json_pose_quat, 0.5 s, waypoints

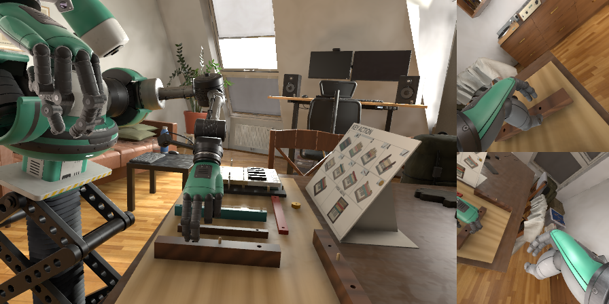R 421 -382 303, 1 0 -100, 100 -1 1, 21, tips 15 29 125, 24 65 126, 7 65 126, -10 40 66, -21 39 60. L 494 -151 72, 2 -3 -100, -25 97 -4, 37, tips 15 -20 125, 24 -72 125, 6 -73 125, -10 -40 66, -21 -39 60. Base. Camera 712 -678 352, -28 94 -20, 96 29 5
{"right": {"position": [0.421, -0.382, 0.303], "rotation": [0.004, 0.711, 0.703, 0.006], "gripper": 0.021, "thumb": [0.015, 0.029, 0.125], "index": [0.024, 0.065, 0.126], "middle": [0.007, 0.065, 0.126], "ring": [-0.010, 0.040, 0.066], "little": [-0.021, 0.039, 0.060]}, "left": {"position": [0.494, -0.151, 0.072], "rotation": [0.006, -0.125, 0.992, -0.018], "gripper": 0.037, "thumb": [0.015, -0.020, 0.125], "index": [0.024, -0.072, 0.125], "middle": [0.006, -0.073, 0.125], "ring": [-0.010, -0.040, 0.066], "little": [-0.021, -0.039, 0.060]}, "base": [0.000, 0.000, 0.000]}

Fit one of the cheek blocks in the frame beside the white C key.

{"right": {"position": [0.421, -0.383, 0.303], "ring": [-0.010, 0.040, 0.065], "little": [-0.022, 0.039, 0.059]}, "left": {"position": [0.494, -0.149, 0.047], "rotation": [0.002, -0.126, 0.992, -0.016], "thumb": [0.015, -0.021, 0.125], "middle": [0.006, -0.074, 0.126]}}
